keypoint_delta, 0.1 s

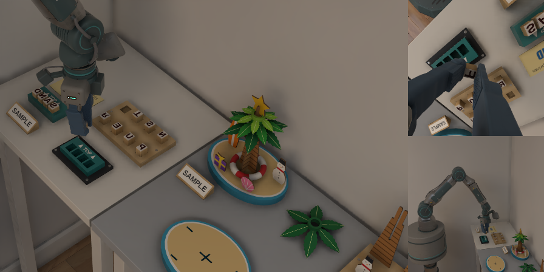R -167 1038 1031, 1 100 0, 16 0 99, 18. Camera 1928, 6 71 70, 100 -9 0

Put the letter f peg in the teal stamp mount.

R488500485495500520505500478
